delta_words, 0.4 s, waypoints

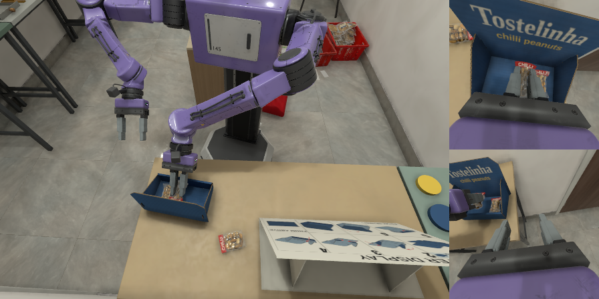R -322 586 451, -4 62 -78, -100 0 5, 60. L -162 647 283, -13 71 -69, -98 0 19, 18. Base. Camera 715, -2 83 56, 100 3 0

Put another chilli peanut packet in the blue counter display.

R right 1 L down 43 near 12 tipnear 1 open 23 B500500500
